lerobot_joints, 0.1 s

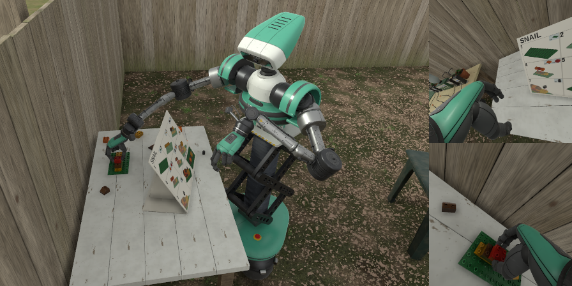R joints 66 43 -65 67 38 -60 58, 665 -345 50, 0 1 -100, 89 -46 0, 26, tips 14 24 124, 23 65 125, 5 64 125, -10 43 56, -22 41 51. L joints 56 56 -35 131 52 -98 53, 461 193 265, 0 0 -100, -100 0 0, 53, tips 15 -13 124, 24 -81 126, 6 -81 125, -10 -40 66, -21 -39 60. Torso joints 232. Base. Camera 1129 893 1001, -55 -63 -55, -77 63 5
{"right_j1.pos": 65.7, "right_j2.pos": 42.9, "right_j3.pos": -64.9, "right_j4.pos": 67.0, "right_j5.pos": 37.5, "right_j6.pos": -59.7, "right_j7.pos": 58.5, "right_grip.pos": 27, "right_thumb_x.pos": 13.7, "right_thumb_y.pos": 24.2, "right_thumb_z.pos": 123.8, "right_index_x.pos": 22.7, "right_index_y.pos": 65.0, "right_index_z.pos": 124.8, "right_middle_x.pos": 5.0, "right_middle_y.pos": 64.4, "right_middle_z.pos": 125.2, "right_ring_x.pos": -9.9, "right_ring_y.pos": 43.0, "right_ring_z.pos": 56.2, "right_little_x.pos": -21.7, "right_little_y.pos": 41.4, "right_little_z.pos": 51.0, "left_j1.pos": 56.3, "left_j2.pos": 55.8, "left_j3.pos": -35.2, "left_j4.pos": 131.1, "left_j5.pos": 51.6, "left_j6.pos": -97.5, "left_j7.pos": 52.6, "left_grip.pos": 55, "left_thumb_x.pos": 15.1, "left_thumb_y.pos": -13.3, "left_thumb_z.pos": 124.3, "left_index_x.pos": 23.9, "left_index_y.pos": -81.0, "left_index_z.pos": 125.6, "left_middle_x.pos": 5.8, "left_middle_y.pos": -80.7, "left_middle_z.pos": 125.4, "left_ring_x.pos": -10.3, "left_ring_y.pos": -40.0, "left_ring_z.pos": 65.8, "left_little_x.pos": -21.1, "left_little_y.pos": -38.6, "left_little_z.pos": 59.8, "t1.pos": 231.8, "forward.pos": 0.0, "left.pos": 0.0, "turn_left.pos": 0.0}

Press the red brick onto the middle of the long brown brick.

{"right_j1.pos": 65.4, "right_j2.pos": 42.6, "right_j3.pos": -65.0, "right_j4.pos": 66.4, "right_j5.pos": 37.6, "right_j6.pos": -59.3, "right_j7.pos": 58.3, "right_grip.pos": 11, "right_thumb_x.pos": 14.7, "right_thumb_y.pos": 40.2, "right_thumb_z.pos": 119.8, "right_index_x.pos": 22.7, "right_index_y.pos": 58.0, "right_index_z.pos": 122.8, "right_middle_x.pos": 6.0, "right_middle_y.pos": 56.4, "right_middle_z.pos": 122.2, "right_ring_x.pos": -10.0, "right_ring_y.pos": 42.8, "right_ring_z.pos": 56.0, "right_little_x.pos": -21.4, "right_little_y.pos": 41.4, "right_little_z.pos": 50.9, "left_j1.pos": 56.6, "left_j2.pos": 55.5, "left_j3.pos": -35.3, "left_j4.pos": 130.7, "left_j5.pos": 51.5, "left_j6.pos": -97.7, "left_j7.pos": 52.5, "left_grip.pos": 55, "left_thumb_x.pos": 14.8, "left_thumb_y.pos": -13.1, "left_thumb_z.pos": 124.3, "left_index_x.pos": 23.9, "left_index_y.pos": -81.2, "left_index_z.pos": 125.6, "left_middle_x.pos": 5.8, "left_middle_y.pos": -80.5, "left_middle_z.pos": 125.3, "left_ring_x.pos": -10.3, "left_ring_y.pos": -40.1, "left_ring_z.pos": 65.6, "left_little_x.pos": -20.8, "left_little_y.pos": -38.6, "left_little_z.pos": 59.7, "t1.pos": 231.3, "forward.pos": 0.0, "left.pos": 0.0, "turn_left.pos": 0.0}
